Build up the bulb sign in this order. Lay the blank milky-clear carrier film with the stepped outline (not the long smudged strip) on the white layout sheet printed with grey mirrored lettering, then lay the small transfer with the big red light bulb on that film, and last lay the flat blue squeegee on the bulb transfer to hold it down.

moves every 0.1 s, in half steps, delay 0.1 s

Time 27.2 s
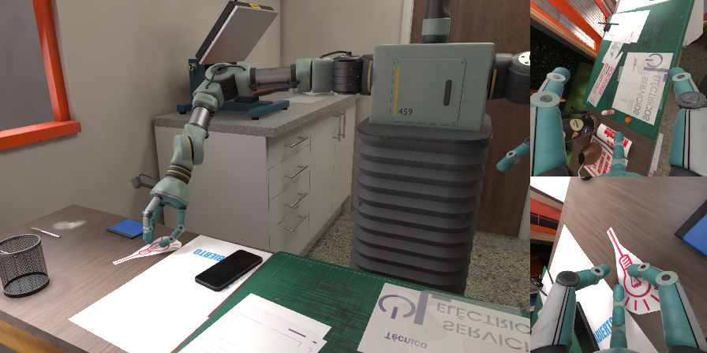C517 R430603458471575440533566567030t500477647i520511646m480512647e466521550 L602541386432568473476515596142t500582647i571459647m429459647e702536414

R509518517499506501500e502514504
R514512535500510500500e504510525
R521508557501518499500i500504501m500504501e509512552
R526506575501522499500i501506502m499506502
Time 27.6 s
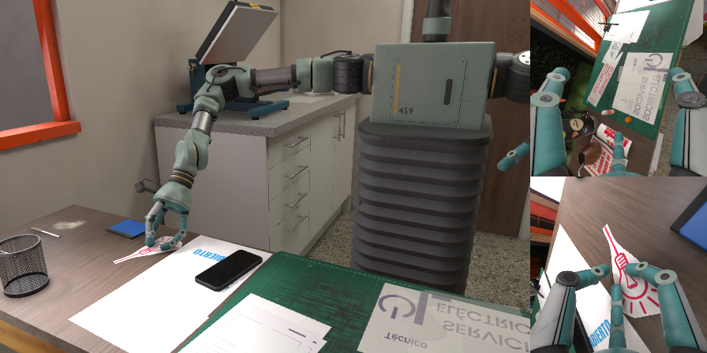C517 R431606459469574440534567565027t500477647i520507645m480507645e466522551 L602541387432568472476515596142t500582647i571459647m429459647e702535414

R527504582501526499500
R527504577500524500500i502508502m499507502
R522504561500520500500i502509502m499508502
R516506547503514500500i502509502m499509502
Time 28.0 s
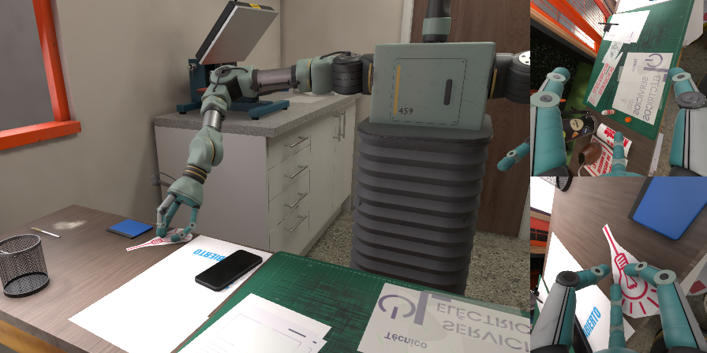C517 R435606472461574445543567560027t500477647i519507645m480507646e468523562 L602541387432568472476515596142t500582647i571459647m429459647e702535414

R510506531503508500500i502510502m499510502
Ri502510503
R503506511501502499500i503511503m500511502
Rm500512502
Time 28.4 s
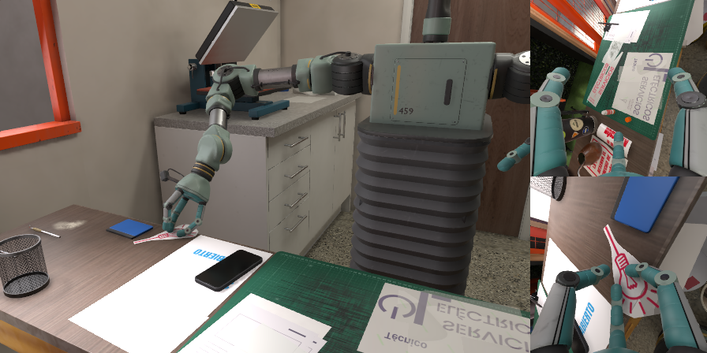C517 R437605477457574447546568557028t500477647i519509646m480508646e470523566 L602541386432568473476515596142t500582647i571459647m429459647e702535414

Ri503512502
R502508507m499512501
R501500501
R501490499t500498500i505513502m497513501
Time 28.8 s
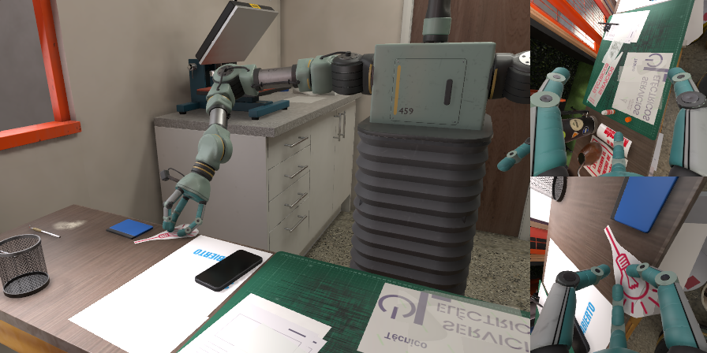C517 R437605477457574448547568557029t500477647i519510646m480510646e470522566 L602541386432568473476515596142t500582647i571459647m429459647e702535414

R503480500i506512502
R506474505500500500500m496509502
R513478518496500504500i504506501m497507501
R523484532489500509500i501498500m499496500
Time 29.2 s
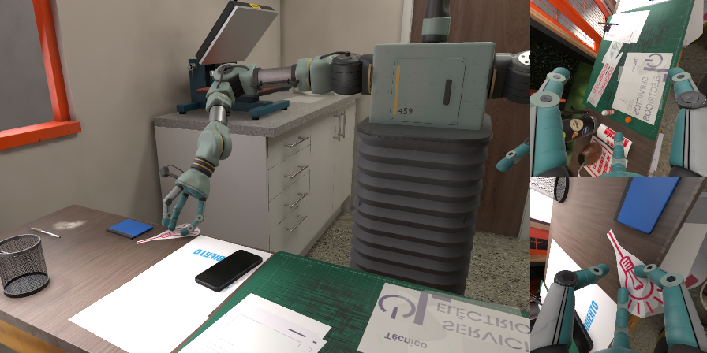C517 R438602477458574448547567557043t500475647i524521648m478522648e470522567 L602541386432568473476515596142t500582647i571459647m429459647e702535414

R536494552485500513500i498492499m500491499
R549496564481500515500i497491499m501491499
R558500575479500516500
R560504577479500516500
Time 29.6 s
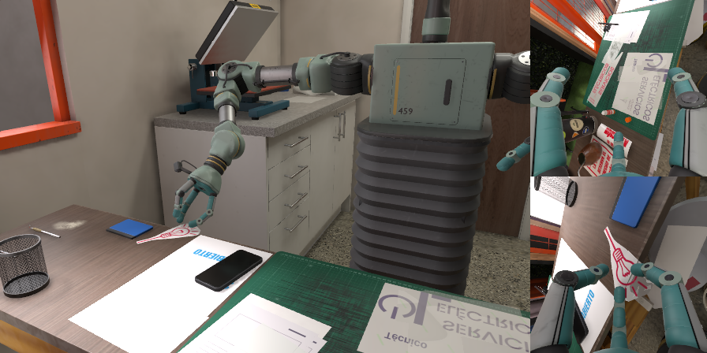C517 R444601486452566442542575551036t500475647i523514647m477514647e473520575 L602541387432568472476515596142t500582647i571459647m429459647e702535414

R546516559485498511500m501499500
R528528534492498506500
R512544511
R503552500
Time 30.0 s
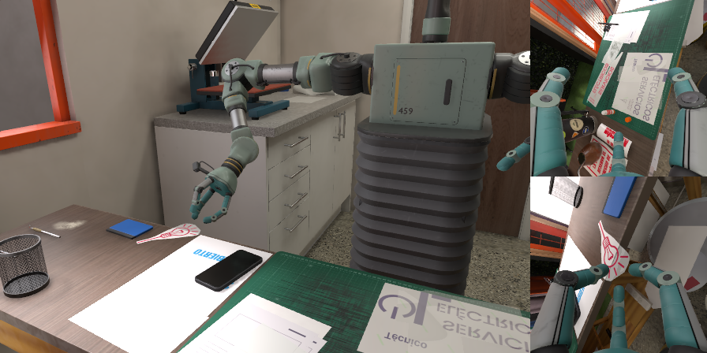C517 R451604495448557437536582545034t500475647i522513647m478513647e476519581 L602541387432568472476515596142t500582647i571459647m429459647e702535414

R501540499
hold
hold
R501496501
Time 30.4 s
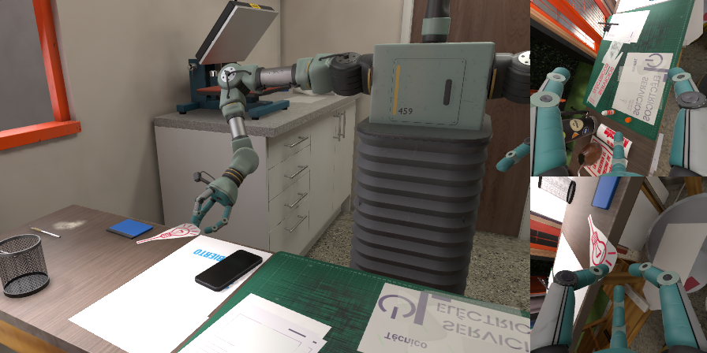C517 R451611495448557436536582545034t500475647i522513647m479513647e473522576 L601541386432568473476515596142t500582647i571459647m429459647e702535414

hold
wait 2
R500498500
R499498501
hold
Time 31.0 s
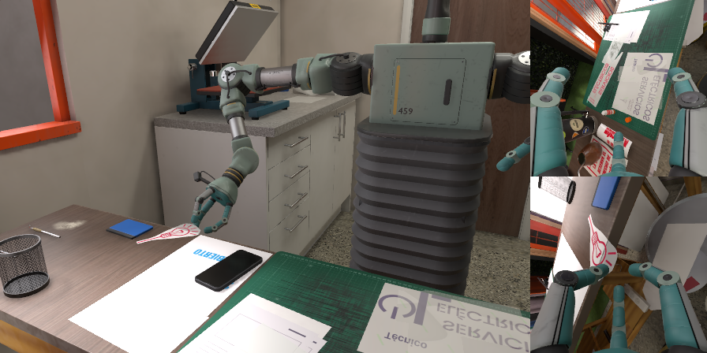C517 R451611495448557437536582545034t500475647i522513647m479513647e473522576 L602541387432568472476515596142t500582647i571459647m429459647e702535414

hold
hold
R488498484
R476496464i499499500m500499500
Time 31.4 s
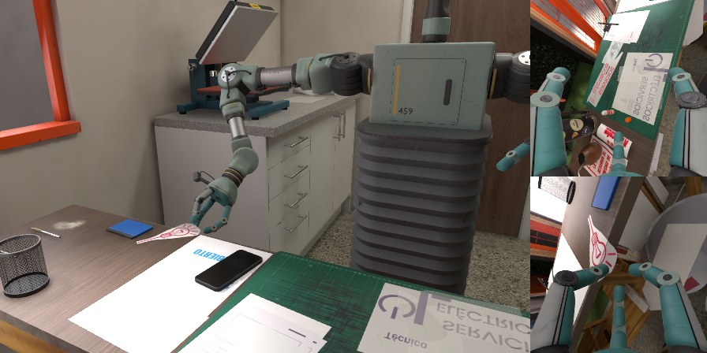C517 R451611495448557437536582545034t500475647i522513647m479513647e473522576 L602541387432568472476515596142t500582647i571459647m429459647e702535414

R468496452t500504499i494496498m505496498
R470494456t500504500i496498500m503498500
R481494474t500503500i499499500
R491490489t500503499i496498498m504498499
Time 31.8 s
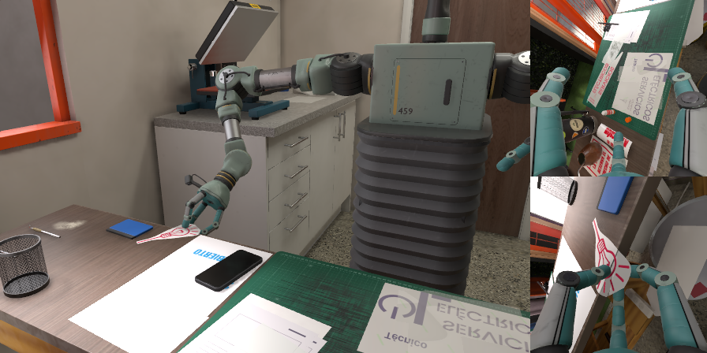C517 R445611487448558437536582545027t500479646i518510647m481511646e472524572 L602541386432568473476515596142t500582647i571459647m429459647e702535414

R503490500t500503500i497498500m502499500
R503490503t500504500i497498500m504498500
R503490503t500503501i498499501
R501490501t500504500i496498500m503498500
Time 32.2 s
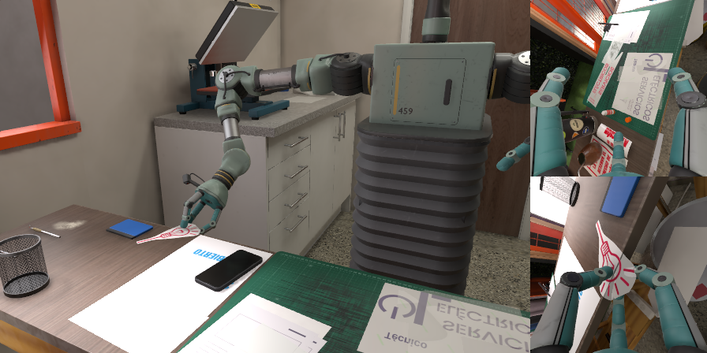C517 R445609487448557437536582545019t500482646i515509646m484509646e472524572 L602541387432568472476515596142t500582647i571459647m429459647e702535414

Rt500505500i496498500m504498500
R501492501t500505500i496498500m504498500
R501478501t500505500i496498500m504498500
R501460501t500505500i496498500m504497500
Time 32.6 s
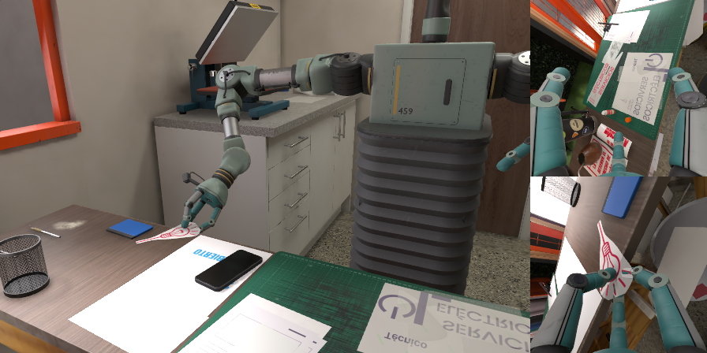C517 R445609487448558437536582545010t500488647i511507647m489507646e472523572 L602541387432568472476515596142t500582647i571459647m429459647e702535414

R499432499t500505500i496497500m504497500
R498412496t500505500i496497500m504497500
R493394490t500506499i495496499m505497499
R489388485t500502499i494496499m506496499e523480540
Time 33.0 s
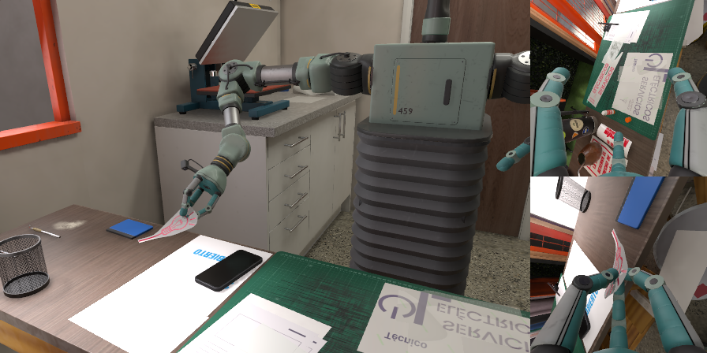C517 R444597486448558437536582545004t500491648i509506648m491506648e474520578 L602541387432568472476515596142t500582647i571459647m429459647e702535414

R485390481i493495499m506495499e518486530
R485400481i493494498m506495498e512494522
R487416482t500505498i495496497m504497498
R491434486t500511495i490493493m509494494
